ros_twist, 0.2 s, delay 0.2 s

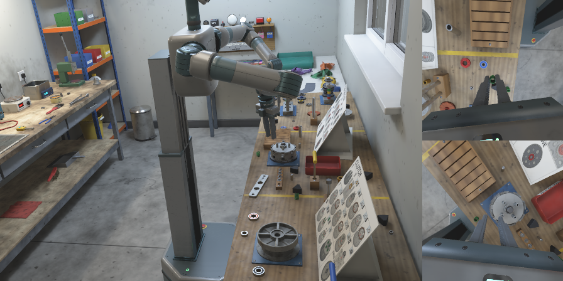R 388 15 129, 8 7 -99, 71 -71 0, 31. L 392 427 128, 0 1 -100, -98 -19 0, 17. Base. Camera 543 -1889 953, -22 89 -40, 98 20 -10

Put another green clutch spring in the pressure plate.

right_twist: {linear: {x: -0.064, y: 0.022, z: -0.166}, angular: {x: 0.13, y: -0.13, z: 0.00}}
right_gripper: {position: 0.031}
left_twist: {linear: {x: 0.032, y: -0.226, z: 0.048}, angular: {x: 0.02, y: -0.01, z: -0.09}}
left_gripper: {position: 0.008}
cmd_vel: {linear: {x: 0.000, y: 0.000}, angular: {z: 0.00}}
